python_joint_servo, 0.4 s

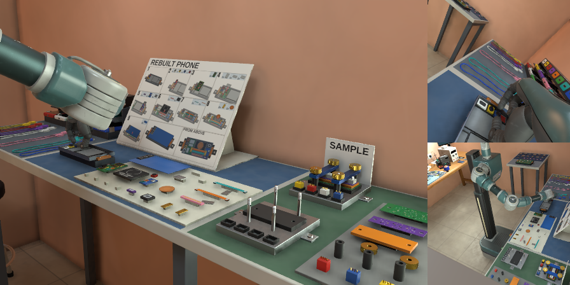R joints 60 9 -77 66 101 -48 -54, 536 197 23, -3 26 -97, -2 97 26, 6, tips 18 31 107, 18 60 108, 7 44 66, -10 41 59, -22 41 54. Torso joints 686. Base. Camera -48 -876 332, 72 65 -25, 68 -74 1
arm.servo_j([1.055, 0.163, -1.338, 1.151, 1.761, -0.836, -0.949])
arm.gripper.move(0.006)
arm.move_thumb(0.018, 0.031, 0.107)
arm.move_index(0.018, 0.060, 0.108)
arm.move_middle(0.007, 0.044, 0.066)
arm.move_ring(-0.010, 0.041, 0.059)
arm.move_little(-0.022, 0.041, 0.054)
torso.move(0.686)
base.move(0.000, 0.000, 0.000)

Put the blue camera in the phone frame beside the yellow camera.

arm.servo_j([1.059, 0.165, -1.337, 1.158, 1.760, -0.839, -0.942])
arm.move_thumb(0.018, 0.032, 0.107)
arm.move_index(0.017, 0.062, 0.108)
arm.move_middle(0.006, 0.044, 0.072)
arm.move_ring(-0.010, 0.040, 0.065)
arm.move_little(-0.022, 0.040, 0.058)
